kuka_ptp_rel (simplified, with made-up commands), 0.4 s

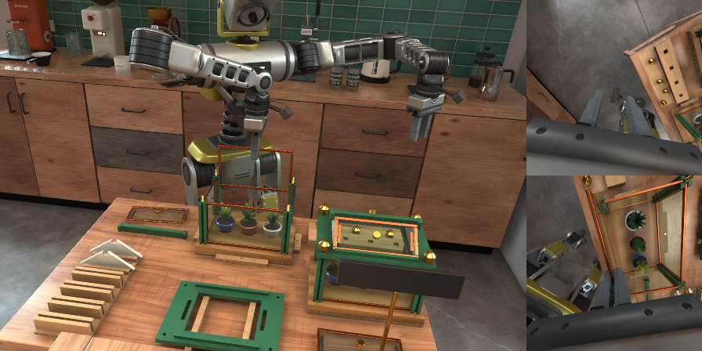R joints 114 27 -109 133 -79 70 46, 275 -69 236, 0 0 -100, 81 -58 0, 4. L joints 119 71 -115 99 -81 92 37, 419 391 280, 0 0 -100, 20 -98 0, 36. Torso joints 478. Base. Camera 1246 -579 735, -78 43 -46, 46 88 5

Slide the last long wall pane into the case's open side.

R: PTP_REL {A1 -6.24, A2 -3.28, A3 -7.88, A4 -0.88, A5 -11.68, A6 -5.44, A7 4.30}
R: GRIP(0.0)
L: PTP_REL {A1 -0.11, A2 -0.01, A3 -0.05, A4 -0.02, A5 -0.05, A6 -0.14, A7 -0.02}
SET_torso({t1 0.8})
